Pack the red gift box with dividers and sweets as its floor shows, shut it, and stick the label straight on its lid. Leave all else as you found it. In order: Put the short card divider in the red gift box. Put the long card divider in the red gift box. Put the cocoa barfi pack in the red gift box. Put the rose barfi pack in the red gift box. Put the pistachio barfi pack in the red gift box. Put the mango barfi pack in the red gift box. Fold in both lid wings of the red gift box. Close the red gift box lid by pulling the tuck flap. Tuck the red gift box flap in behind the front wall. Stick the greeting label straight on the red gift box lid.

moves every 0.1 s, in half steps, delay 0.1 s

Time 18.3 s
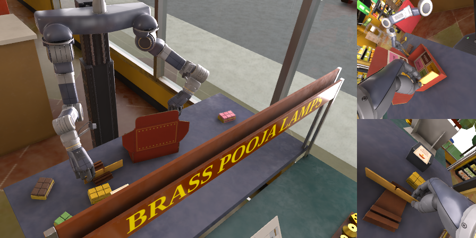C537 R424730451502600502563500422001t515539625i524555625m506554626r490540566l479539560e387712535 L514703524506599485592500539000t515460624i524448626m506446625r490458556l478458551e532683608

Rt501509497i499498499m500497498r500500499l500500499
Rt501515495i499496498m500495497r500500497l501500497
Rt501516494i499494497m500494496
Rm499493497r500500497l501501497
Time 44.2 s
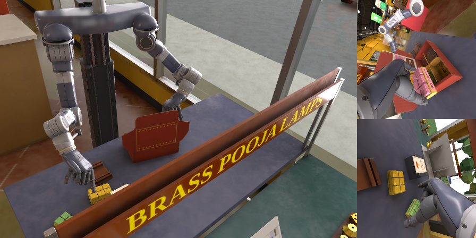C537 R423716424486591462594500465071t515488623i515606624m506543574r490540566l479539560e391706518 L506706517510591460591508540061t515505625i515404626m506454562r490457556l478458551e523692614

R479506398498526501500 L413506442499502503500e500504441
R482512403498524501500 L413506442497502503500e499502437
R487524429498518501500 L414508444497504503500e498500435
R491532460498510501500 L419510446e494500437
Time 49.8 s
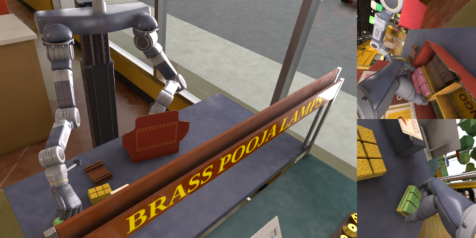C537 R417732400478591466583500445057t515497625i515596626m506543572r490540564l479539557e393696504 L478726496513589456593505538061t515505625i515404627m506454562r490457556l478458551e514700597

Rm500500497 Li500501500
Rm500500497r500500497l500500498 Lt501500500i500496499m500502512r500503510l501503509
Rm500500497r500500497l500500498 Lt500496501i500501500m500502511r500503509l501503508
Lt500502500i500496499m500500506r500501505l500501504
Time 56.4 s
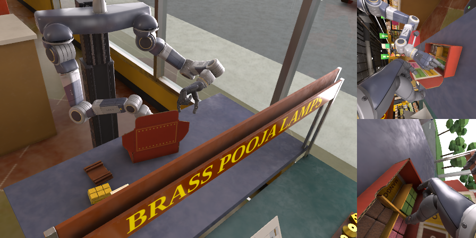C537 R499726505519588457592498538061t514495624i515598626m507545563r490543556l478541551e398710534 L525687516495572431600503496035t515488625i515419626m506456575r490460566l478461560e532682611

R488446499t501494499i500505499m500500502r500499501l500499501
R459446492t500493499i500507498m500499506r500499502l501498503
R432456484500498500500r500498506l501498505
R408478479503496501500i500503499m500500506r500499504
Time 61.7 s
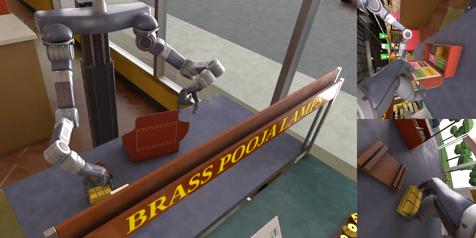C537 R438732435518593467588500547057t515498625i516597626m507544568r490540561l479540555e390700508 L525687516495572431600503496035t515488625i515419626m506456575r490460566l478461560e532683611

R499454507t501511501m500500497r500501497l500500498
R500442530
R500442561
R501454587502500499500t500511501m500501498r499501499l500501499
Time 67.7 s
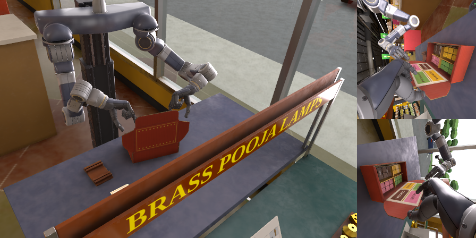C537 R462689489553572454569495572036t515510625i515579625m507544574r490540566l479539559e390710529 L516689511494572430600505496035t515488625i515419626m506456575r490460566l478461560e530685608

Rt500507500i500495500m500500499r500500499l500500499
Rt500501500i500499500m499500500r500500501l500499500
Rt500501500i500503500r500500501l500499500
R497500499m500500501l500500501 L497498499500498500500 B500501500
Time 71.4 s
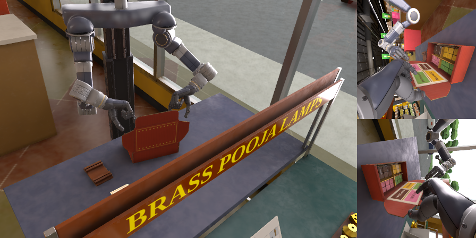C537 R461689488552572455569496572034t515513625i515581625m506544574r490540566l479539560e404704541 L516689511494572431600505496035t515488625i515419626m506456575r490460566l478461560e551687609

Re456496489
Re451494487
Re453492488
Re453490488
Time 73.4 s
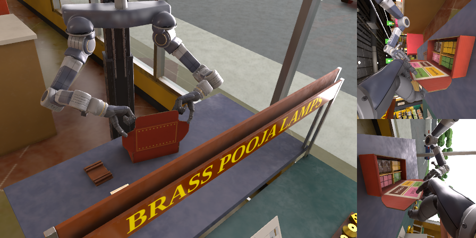C537 R465692481561568460562491578034t515513625i515581625m506544574r490540566l479539560e371689528 L519692503484568429599510488035t515488625i515419626m506456575r490460566l478461560e551686604

R501516502499516492500i500499500 L498516501493484505500t500499500i500501500m500500499
R500510509497526497500e491526534 L494510507497474499500i500500499
R499504512496532502500e489524535 L492504508498468496500
R501502513496534502500e495526537 L491502508498464496500e480522535
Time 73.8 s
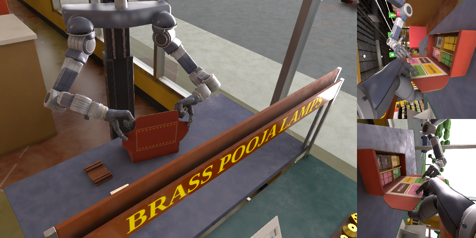C537 R466695481558565451571489569034t515513624i515581625m506544574r490540566l479539560e371694534 L519695503493565424599511501034t515487625i515420625m506456574r490460566l478461560e546692607

R501502513496536502500i500501500e501526537 L491502508498464496500t501500500
R504502514497536503500i500501500e505522531 L488502507500464496500t501500500i500500501
R506502515499536507500t502501500i500499500 L485502506503464497500i499500501
R507502516501536506500t503501500i500499500 L483500505505466496500
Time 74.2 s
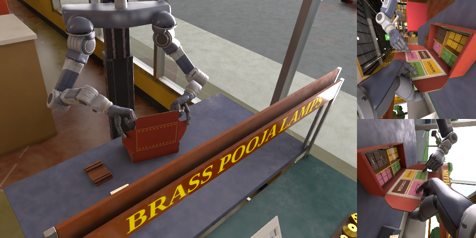C537 R466696483541565436587492548035t513512624i515581625m506544574r490540566l479539560e371700542 L518696504516565426596508528035t513488624i516419625m506456574r490460566l478461560e542697614

R510502518502536505500 L483502505507464497500t502499500
R512502517505536507500t504502500i500501500 L480502504508464499500t503499500
R514502518508536508500 L477500502509464500500
R517502519510534507500t504502500 L472500501512466501500t504498500i500497500
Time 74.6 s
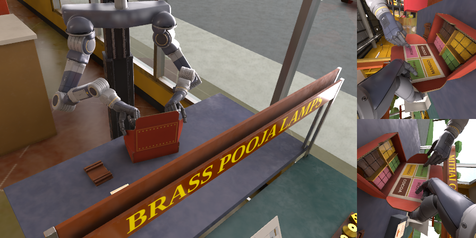C537 R467696486519568429597496523034t514512624i515579625m506544574r490540566l479539560e376703544 L515696506536568436585504552034t514488624i515421626m506456574r490460566l478461560e537700613

R520500520511532504500 L471500499511468504500
R519498518513526501500i499503500 L473498499510474509500i500496500
R518498516516516497500t502501500i499497500 L476498500510484513500t501499500i500499500
R517496514516510493500t500504500i500497500m500500499r500500499l500500499 L478496499507490516500t500495500i500505500r500500499l500500499
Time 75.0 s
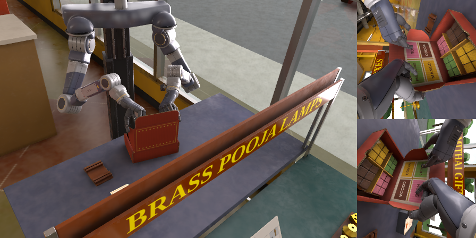C537 R470696489503575434600497501034t515512624i515579625m506544574r490540566l479539560e383703540 L510696506544575450572503569035t516488624i515421626m506456574r490460566l478461560e534701605

R512494512518506492500t500509500i500493500m500500497r500500497l500500498 L482494499508494518500t500490499i501510499m500500497r500500497l501500497
R491486504517498495500t500513499i501490499l501500497 L503486507510502518500t500487498i501512498
R468478492517490495500t501509499i501495499m500500497r500500497 L529478516509510516500t500492499i500505499m500500497r500500497l501499497
R455472487518486496500t501508499i501496499m500500497r500500497l501501497 L540472522511514515500t500493499i500503499m500500497r500500497l501500497
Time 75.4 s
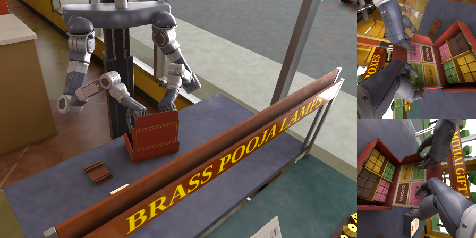C537 R471695491506583444600492499023t515518624i516570625m506544572r490540564l479539558e385701537 L509695506534583456571508570022t515481624i516431624m506456571r490460564l479461557e535700601

R456472489518486496500t500501500i500502500m500500497r500500497 L540472522511514515500t500499500i499498500m500500497r500500497l500500498
R469480494516494491500t500503500i500499500m500500497r500500497l500500498 L529478516505506517500t501497500i500501500m500500497r500500497l500500498
R480488500514506487500t500509499i500492499m500500497r500500497l500500498 L516484512502494519500t501492499i501507499m500500497r500500497l500500498
R482490504517514484500m500500497l500500498 L513484514500486524500t501491499i501508499m500500497l500499498
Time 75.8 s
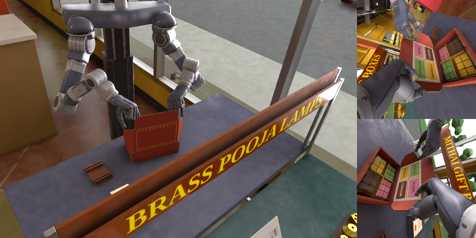C537 R463690489515589456599486505019t515522624i516569624m506544568r490540560l479540555e381698535 L516690510520589459574514566019t515478623i516432624m506456568r490460560l479460554e541696603

R479490503521516478500t500500501i499502502m500500507r500500506l500499505 L514482518498484531500t499498501i499500501m500500507r500500506l500501506e492510521
R477490503522518475500t500498501i499504502l500499506 L516482517499482533500t499502501i499496502l500501506
R478490505522518475500t500503500i500498500m500500505r499500504l500500504 L516480517499482533500t500498500i500501500m500500505r500499504l500500504
R477488503522518475500t500500501i500499500m500500502r500500502l500500501 L514480516499482533500t500501500i500499500m500500502r500499502l500500502
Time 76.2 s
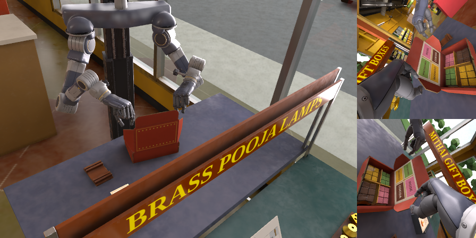C537 R459688490525591468595470489014t515526624i515568626m506543573r490540565l479539559e380702541 L518686513505591460559530575014t515474624i516433625m506457573r490460565l479461559e539699607

R477488502523518477500t500499500r500500501l500500501 L515482513499482533500t500496499i500504499m500499500r499500500l500499500
R481488502523518477500 L512482508499482533500t499500501i499499501m500500501r500500501l500500501
R487488499522518475500 L511480504498482531500t500495500i500503500m500500499r500500499l500500499
R492486497522518475500 L507482501498482531500t501492498i501507498m500500497r500500497l501500497
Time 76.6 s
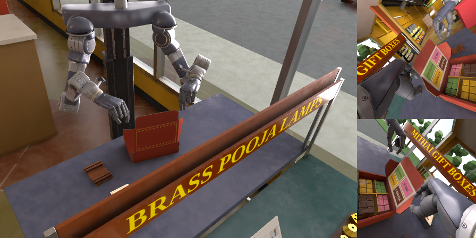C537 R455686490538590479585457470013t515527624i515567625m506543574r490540566l479539560e381706548 L521682515487590458539543581010t515471624i516435625m506457573r490460565l478461559e535702610

R496482495522518475500 L505482498499482533500t500503500i500497500m500500501r500500501l501500500
R501480493522518475500e501502508 L502482490499482533500i499495501
R507480490523518477500 L501482487499482533500t499507502r500500502l500500502
R511478486523518477500 L501482482499482533500
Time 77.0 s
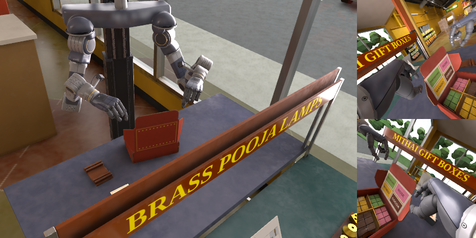C537 R456682489553584488570449450014t515526624i515567625m506543574r490540566l478539560e382708551 L521678514471584455515551585012t515472624i515434625m506457574r490460566l479461559e531704610

R515476485522518475500 L497484477499482533500
R521476482522518475500 L495484474499482533500
R523474479522518475500 L495482474499482533500
R525472478520518476500 L495482474498482531500
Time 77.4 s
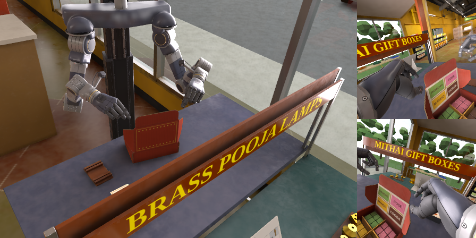C537 R460676485566575495553448433014t515526624i515567625m506543574r490540566l478539560e384708551 L520674508457575449490552585014t515474625i515433625m506457574r490460566l479461559e528705609

R526474480520518476500 L495484474498484531500
R522478486517516479500 L496486480499486527500
R515482489513512485500 L496490486497488519500
R507490495 L496494495498494510500
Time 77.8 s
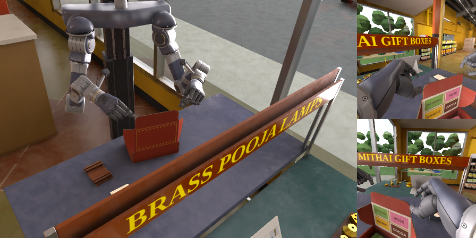C537 R466671481577564496536452420014t515526624i515567625m506543574r490540566l478539560e387707549 L519671502448564443469548582014t515474625i515433625m506457574r490460566l479461559e526706606

R503498501501502497500 L498496501
R499498503
hold
hold
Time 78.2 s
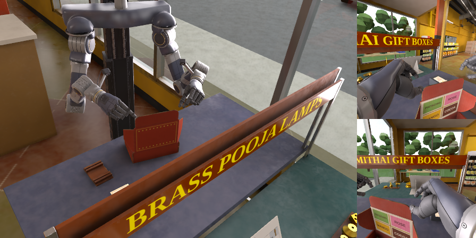C537 R467670480578562496533453418014t515526624i515567625m506543574r490540566l478539560e387707548 L519670502447562442467548581014t515474625i515433625m506457574r490460566l479461559e525707606

L498500501
R501504508497500499500t500502500i500497499 L495504502497500499500t500496499i500502499
R507510516490500498500t501509498i501490497m500500498r500500498l500500498 L485510506492500497500t501491498i501506499m500500498r500500499l500500499
R515518520487500495500t500503500i500497500m500501500r499500500l501500500 L478516505489500494500t500496499i500501500m499500500r499500500l501500500
R521522517489500494500t501510498i501491498m500500498r500500498l501501498 L474522500489500494500t501493499i501506499m500500499r500500499l500500499
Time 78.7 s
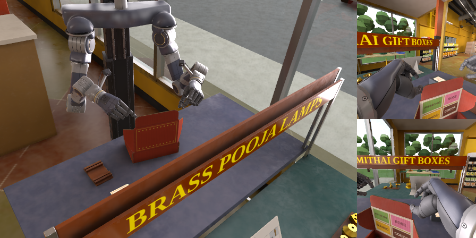C537 R468671482579561494533450420009t515529624i516563624m507543574r490540566l478539560e388709551 L518671502448561440467550580009t515470624i516435625m506457574r490460566l479461559e522708608

R524526516489500496500t499496501i499505501m500500501r500500501l500500501 L472526495489500496500t499504501i499498501m500500501r500500501l500500501
R525526513489500496500t499496501i499505501 L472526491489500496500
R518520512489500496500t499500502i499501502 L478520494489500496500t499499501i499501501
R505510511487500495500t500503501i500498501 L489510505485500496500i500504500
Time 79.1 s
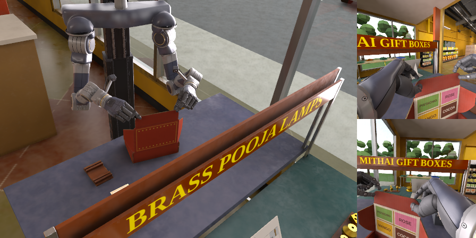C537 R473676484581558488531442425007t515531624i516563625m507543573r490540566l479539559e390712561 L512676500450558435469558575008t515469624i515436625m506457574r490460566l478461560e513711611

R498504510483500492500t500506500i500495500 L496502511482500493500i500506500
R495500509482500493500t500507500i501494500 L498500510482500493500t501495500i501505500
R495502509482500493500i501494500 L497502508483500492500t501495500i501505500
R497502508484500494500t500505500i501494500 L497504508486500493500t500496500i501506500
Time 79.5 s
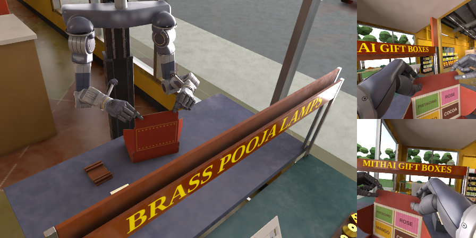C537 R474678486583552482528432432001t515535625i516559626m507543574r490540566l478539560e392713568 L510678501453552429472568568001t515465624i516441626m506457574r490460566l478461560e506713615

R497502508487500495500t500505498i501493498 L497502508487500495500t500497499i501505499
R499502507489500496500t501514494i503483493m500500498r500500498l501501498 L496502506489500496500t501488495i502515494m500500498r500500497l500500498
R500504504489500496500t502523489i504475488m500500497r500500497 L498504505489500496500t502478491i504523489m500500497l501500497
R498506505489500496500t502525488i504476488m500500497l501500497 L498506505489500496500t502476489i504523488m500500497r500500497
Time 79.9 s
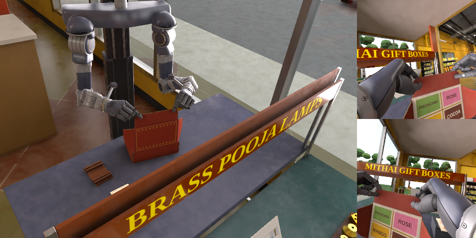C537 R473678487585546477525424440000t516537625i516556626m507543573r490540566l479539559e393714573 L510678502455546424475576560000t516463624i516444626m506457574r490460566l478461559e501714618

R498508505489500496500t502525489m500500497r500500497l501500497 L498508505489500496500t501476489m500500497r500500497l501499497
R498508505489500494500m500500497r500500497 L498510505489500496500t501477490i504521490m500500497r500500497
R498516505489500496500t500522490m500500497r500500497l500500498 L498516505489500496500i503522489m500500497r500500497l501500498
R500528504492500497500i503477489m500500497r500500497l500500498 L499528503492500497500i504523489m500500497r500500497l500500498
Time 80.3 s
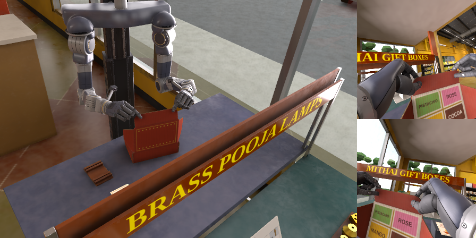C537 R473679488587541473522419446000t517541623i518555625m507543569r490540562l479540556e394714578 L509679503456541420478581554000t517460623i517445625m506457569r490460562l479460556e498714619

R501538502 L500538500t500481492m500500497l500500498
R500542500t500518492i504475488m500500497r500501497l500501498 L502542499t500483492m500500497r500499497l500500498
R499534503504500505500t501509496i502488495m500500499r500500499l500500499 L501536502507498501500t501491496i502512495m500500499r500500499l500500499
R497522508510502509500t503501500i501501501m500500501r500500501l500500501 L497524508514496503500t502498499i500498500m500500502r500500501l500500501
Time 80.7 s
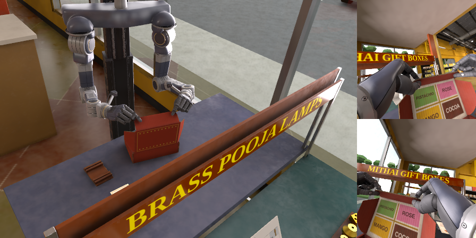C537 R473685489588539472520416449000t515542623i516554625m507543566r490540559l479540553e395714582 L509685504457538419479584551000t515459623i517447624m506456566r490460559l479460553e493714621

R495514513513504510500t503501499i500504501 L495514513516496502500t503498499i500496501m500500502
R494512516513506510500t503501499i500505501 L494512516516496502500t503498499i499496501
R496512517513504510500t503502499i500501500 L493512514516496502500
R497512514515502509500t502500499i500500499 L494512511516498502500t502500500i499499500
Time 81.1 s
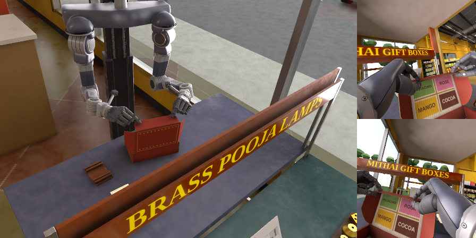C537 R471689491585546473523422442000t515540623i517559626m507543567r490540560l479540554e396714586 L508689506458546422476578558000t515461623i516442625m506456567r490460560l478460554e489714623

R497514512514500507500t502494500i500504499m500500502r500500502l500500501 L494514511515500504500t502505500i499496499m500500502r500500502l501500501
R497516512514500507500t501491501i499503499r500500503l500500502 L496516511516500506500t502508500i499496499l500500502
R496516511513500505500t500488501i498504499m500500502r500501503 L496518511516500506500t501511500i499494499m500499503
R496516511513500505500t499492501m500500505r500501503l500500502 L498516510513500505500m500500502r500500502l500500502
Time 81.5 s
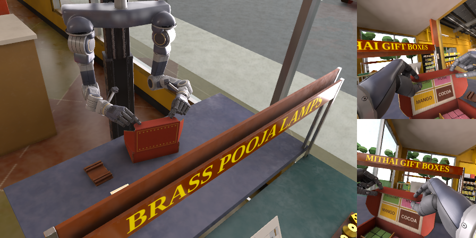C537 R470692494582553477527430434005t517534623i517565626m507543568r491540561l478540555e397713589 L507692509458553426473570566005t516466623i515436625m507456569r490460561l479460555e486713624

R497516508511500506500t499493501i498505499m500500502r500500502 L497518508511500504500t498508501i499493500m500500502
R497518508511500506500i498504499m500500502r499500502l500500502 L497518508511500504500t499504501i500495500m500500502r500500502l500500502
R493510510511500504500i499502499m499500502r499500502 L497510512511500504500m500500502r500500502
R486492513508500503500r500500502 L500490520508500503500m500500503r500500502l500500502
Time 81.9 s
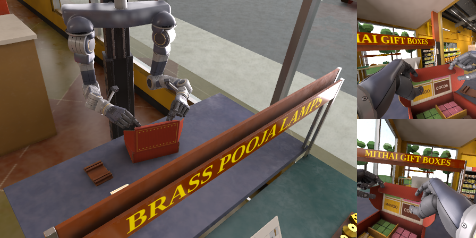C537 R470695496580558482529437428018t515525625i515573625m507543572r490540564l478540557e398713590 L506696511456557431471564571020t515476624i515426625m507456571r490460563l478460557e485713625

R481478517505500502500t500501499i501500500l501499501 L502476525507500501500t500498500r500500502l501501502
R478474519505500502500t500507498i501494499m500501500r500500499 L501472528507500501500t501491498i501508499m499500500r499500500l501501500
R478472519508500503500t501514496i502487498m500500497r500500497l501500498 L501472528505500502500t501484496i502515497m500500497r500500497l500500497
R479472518508500503500t501521494i502479495 L501472528505500502500t502478493i503522494r500500497l501500497
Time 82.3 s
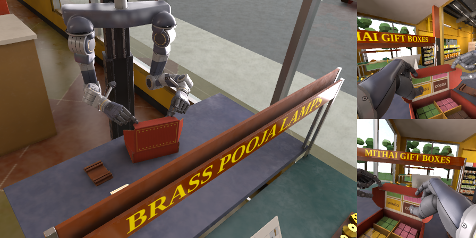C537 R466692499579560484530441425017t515526624i515574625m506543573r490540566l479539559e398713592 L506692516455560434470559575017t515474624i515427625m506456574r490460565l479461559e484713625

R476480504504496505500t501514496i501486497 L516480521507504501500t501486495i501514496l501500499
R463492479503490507500t500497501i500500501m500500501r500500501l500500501 L542492510510510498500t499504501i499498501m500500501r500500501l501500501
R458504453506482513500t499479505i499516504m500500502r500500502 L563504494513518494500t498521505i497483504m500500502r500500502l500500502
R457512432508476518500t499476505i499518504l500500502 L578510479518524492500t498524505i498481504e642492460
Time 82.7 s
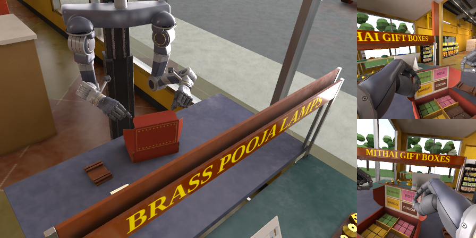C537 R460688499576564490535445424000t516542620i517557622m506543571r490540563l479540557e397714586 L511688520453564439472554579000t517458619i517444621m507456571r490460563l479461557e490714622

R473514422510472522500i499513502m500500502r500500502e437482355 L573514463522528490500m500500502r500500502l500500502
R499516424510472522500l500500501 L553518446522530490500
R523516438509474520500m500501502 L525516437518526492500i500498500l500500501
R537512455505480515500 L504512439514518492500
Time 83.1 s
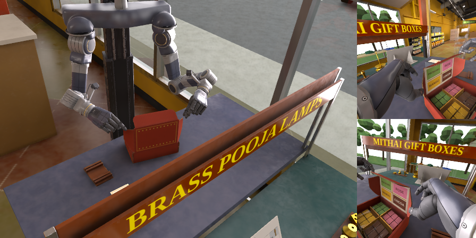C537 R455692484566575509558458430025t515519625i516575626m506543573r490540566l479539559e386710557 L526693513446575461493542591025t515481624i515425625m507456574r490460565l479461559e521709612

R532508473502488510500 L492508458508510494500
R516502491 L493502484
L497498499500500500500
hold
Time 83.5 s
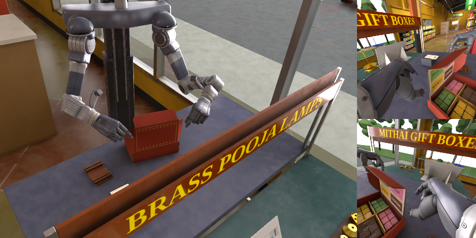C537 R461695477558579518568465435027t515518625i516576626m506544574r490540566l479539559e384704543 L526695504446579472503535594027t514482624i515424625m507456574r490460566l479461560e531703604

hold
hold
R500502500
R498502501 L501500502
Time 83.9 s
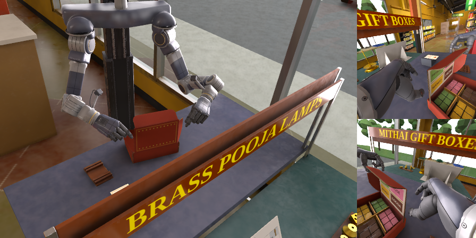C537 R461695477558579518568465435027t515518625i516576626m506544574r490540566l479539559e384704543 L526695504446579472503535594027t514482624i515424625m507456574r490460566l479461559e531703604

L501500502
L501500502
hold
hold
R509498511 L486498502
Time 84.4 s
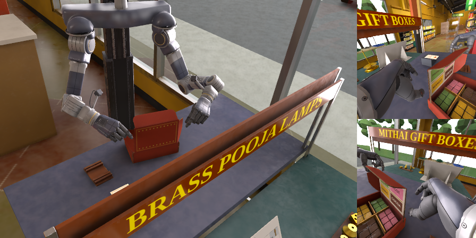C537 R460695477558579518568465435027t515518625i516576626m506544574r490540566l479539559e384704543 L526695504446579472503535594027t514482624i515424625m507456574r490460566l479461559e531703604

R518496521 L471496504
R520496526 L465494504
R520494526 L467494504
R520494520497500499500 L470496502497502499500t501500500
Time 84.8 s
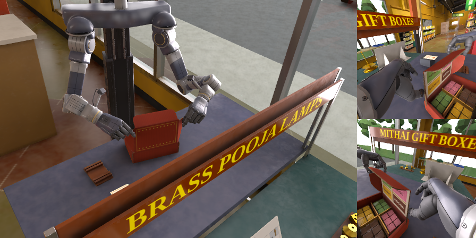C537 R464695480558579518568465435027t514518625i516576626m506544574r490540566l479539559e385705545 L522694504446579472503535594027t514482624i515424625m507456574r490460566l479461559e529704604

R518494516496500495500t501502500i499499500 L476496500494502501500t502498500
R517494514495500493500 L477494497492502501500t502493499i501505499m500500499l500500499
R515494515494498492500t503503499 L478494501489500500500t502488499i501510499m500500497r500500498l500500497
R504500520491496489500t503503499 L481500512485502500500t503483497i501514498r500500497l501500497
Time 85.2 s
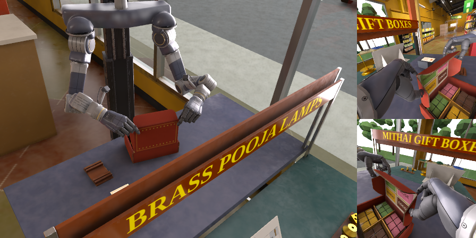C537 R468694484560578516567461436027t513517625i515575626m506544574r490540566l479539559e387707547 L516694503446578470504538592026t513482624i515425625m507456574r490460566l479461559e527705605

R492504526487494486500t503503500i500497500 L488504523481506502500t502500500i499497501m500500501r500500501l500500501
R487506530486494484500t503502500i500498499 L491506528479508503500t502504500l500500502
R489508529486492484500t503500500 L489508529479508503500t502506501i499493501
R489512529486490484500t504502500 L489514529479510503500t503505501i500498500l500500501
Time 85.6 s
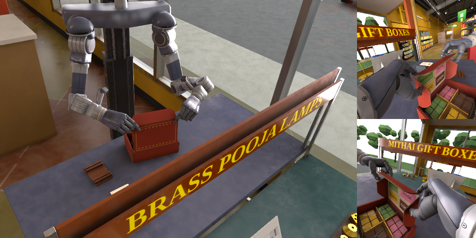C537 R467694488567573512565450443025t512519624i515574626m506544574r490540566l479539559e388710556 L513694507444573462507550586020t513477624i515428625m507456573r490460565l479461559e519709609

R487516530486490484500t503500500i500501500 L488518532478510501500t503502501i500501500
R486520532485488485500t503507500i501494500m500500499r500500499 L488520532478510501500t503501501
R487524534485488485500t503513498i502487498m500500497r500500497l500500498 L488522532480512500500t502499500
R488526532488488488500t503521495i502478495l501500497 L489528531485512500500t502492499i501506499m500500499r500500499l500500499
